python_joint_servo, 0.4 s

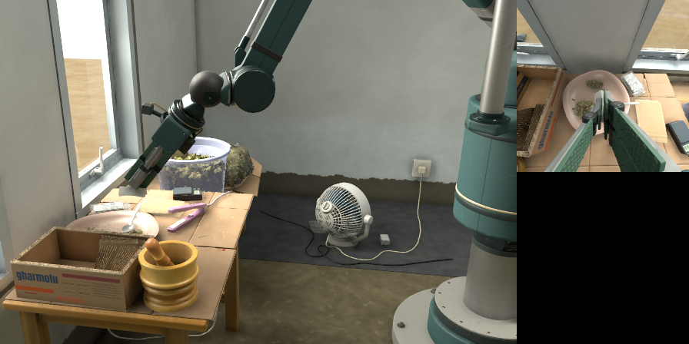R joints -67 52 151 -16 54 -154, 486 900 157, 44 45 -78, 72 -69 1, 2. Torso joints 17. Camera -703 1375 642, 76 -54 -35, -58 -81 0
arm.servo_j([-1.171, 0.902, 2.636, -0.287, 0.950, -2.685])
arm.gripper.move(0.002)
torso.move(0.017)

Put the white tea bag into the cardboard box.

arm.servo_j([-1.261, 0.950, 2.545, -0.342, 0.977, -2.575])
arm.gripper.move(0.000)
